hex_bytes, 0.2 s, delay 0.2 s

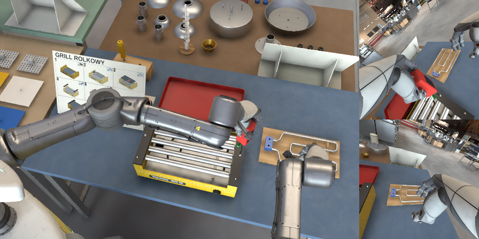R 356 1030 489, -19 97 18, 68 0 73, 49, tips 13 18 134, 25 83 135, 6 84 135, -11 84 131. L 181 960 580, 1 100 -1, -70 0 -71, 36, tips 14 -24 134, 26 -76 135, 8 -76 135, -11 -47 60. Base. Camera 1280, -3 84 54, 100 4 0

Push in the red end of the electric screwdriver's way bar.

80080080080080080085F8008008008008008008008008008008008007FC7FF843800800800CC8800800800800800800800800800800800800800800800
